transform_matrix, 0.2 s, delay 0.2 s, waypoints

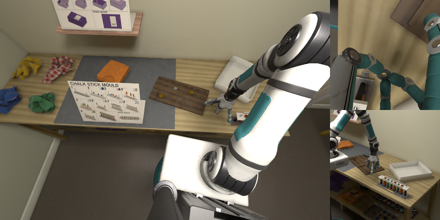R 459 -70 104, 0 1 -100, 87 -50 0, 17, tips 0 -17 133, 92 -30 144, 9 12 132, -10 15 133, -98 -32 142. Base. Head 12 64. Camera 3 199 895, 43 9 -90, 21 -98 0
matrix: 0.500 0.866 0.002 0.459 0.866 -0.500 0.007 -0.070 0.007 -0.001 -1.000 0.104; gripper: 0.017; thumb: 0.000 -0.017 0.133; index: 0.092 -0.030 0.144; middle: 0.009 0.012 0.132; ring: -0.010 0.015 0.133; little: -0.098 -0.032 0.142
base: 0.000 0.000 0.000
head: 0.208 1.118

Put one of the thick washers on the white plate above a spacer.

matrix: 0.504 0.864 0.000 0.448 0.864 -0.504 0.000 -0.161 0.000 0.000 -1.000 0.120; gripper: 0.003; thumb: 0.000 -0.011 0.129; index: 0.089 -0.029 0.145; middle: 0.007 0.010 0.130; ring: -0.008 0.009 0.129; little: -0.100 -0.033 0.139
head: 0.192 1.113
